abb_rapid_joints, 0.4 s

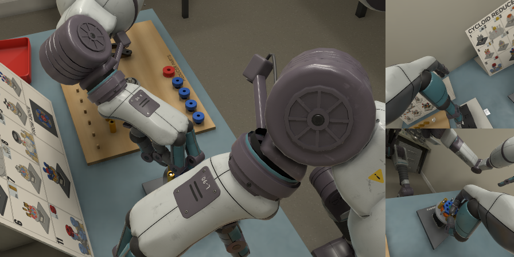R joints 129 35 -95 96 138 -70 -75, 650 17 890, -10 14 -99, -58 79 17, 0, tips 24 42 133, 27 71 134, 9 54 81. L joints 112 56 -48 115 65 -97 47, 734 276 1047, 0 0 -100, -100 0 0, 119, tips 22 14 152, 30 -130 154, 6 -130 154. Torso joints 284. Camera 824 529 1538, -27 -65 -72, -93 37 1
T_ROB_R: MoveAbsJ [129.4,35.2,-94.9,95.8,137.6,-70.5,-75.5], vmax, fine, tool0;
T_ROB_R: g_MoveTo 0.0;
T_ROB_R: Set_thumb [23.7,42.4,132.7];
T_ROB_R: Set_index [27.2,70.8,134.4];
T_ROB_R: Set_middle [9.0,54.1,80.8];
T_ROB_L: MoveAbsJ [111.5,56.4,-47.9,114.9,64.9,-97.0,46.7], vmax, fine, tool0;
T_ROB_L: g_MoveTo 119.0;
T_ROB_L: Set_thumb [21.6,13.6,151.9];
T_ROB_L: Set_index [29.9,-129.6,153.6];
T_ROB_L: Set_middle [5.8,-130.1,154.5];
Set_torso [283.9];

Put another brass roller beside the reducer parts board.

T_ROB_R: MoveAbsJ [130.0,35.2,-93.9,95.7,138.0,-71.5,-74.6], vmax, fine, tool0;
T_ROB_R: Set_thumb [25.1,46.9,131.1];
T_ROB_R: Set_index [27.7,67.9,133.2];
T_ROB_R: Set_middle [9.0,55.2,79.5];
